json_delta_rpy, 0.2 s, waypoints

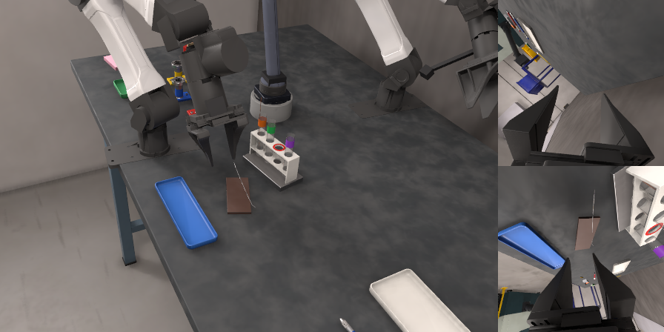R 232 -210 78, 49 13 -86, 0 99 16, 40. L 287 333 117, 79 -25 -56, -9 85 -52, 75. Camera 903 -455 614, -72 33 -61, 37 93 5

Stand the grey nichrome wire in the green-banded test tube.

{"right": {"position": {"x": -12.9, "y": 14.9, "z": -14.5}, "rotation": {"roll": 1.2, "pitch": -0.3, "yaw": -2.5}}}
